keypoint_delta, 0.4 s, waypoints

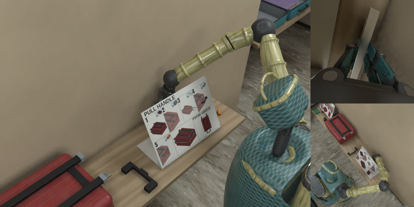R 49 1359 1409, -19 98 5, -70 -17 70, 22. Camera 1412, 1 68 73, 100 -1 0

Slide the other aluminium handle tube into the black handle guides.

R449375423479496521511502492
